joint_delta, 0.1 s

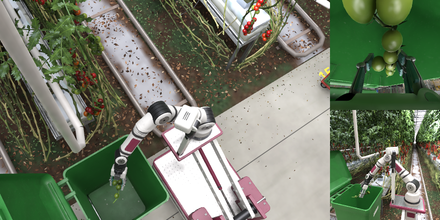R joints -70 43 19 101 27 21 -75, 289 611 821, -34 34 -88, -72 -69 1, 57. Torso joints 323. Camera -24 703 2789, 26 -28 -92, -54 -83 10

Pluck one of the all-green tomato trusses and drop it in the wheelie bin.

R477540491480493474510494
